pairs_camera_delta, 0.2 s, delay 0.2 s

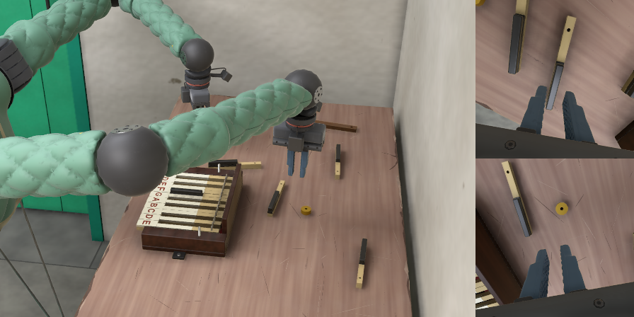R 137 28 1622, -1 85 53, 96 15 -23, 16. L -109 -96 1951, -1 85 53, 21 52 -83, 22. Base. Camera 1024, 1 -85 -53

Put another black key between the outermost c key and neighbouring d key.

R: position x=+0 y=+0 z=+0 | L: position x=+0 y=+6 z=+4 rotation rx=+0.0 ry=+0.2 rz=-0.2 | base forward=+0 left=+0 turn_left=+0.0
